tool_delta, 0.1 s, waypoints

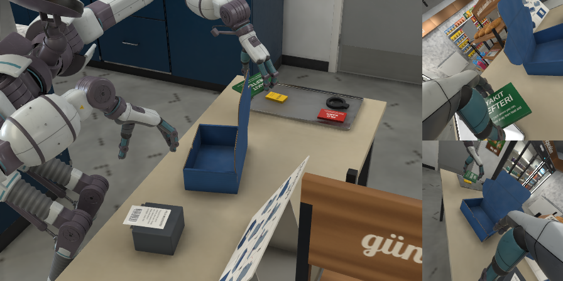R -224 901 1270, 0 100 0, 95 0 31, 119, tips 21 -14 152, 30 130 153, 6 130 155. L 124 941 1724, 7 100 2, -63 3 78, 91, tips 21 -1 153, 30 -112 155, 6 -113 154. Base. Camera 1084, -3 57 82, 100 4 0

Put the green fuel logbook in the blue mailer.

R499500499500500499500t501500500i500499500m500500500 L598510491503499543486t500491501i500504500m500504500 B499499500
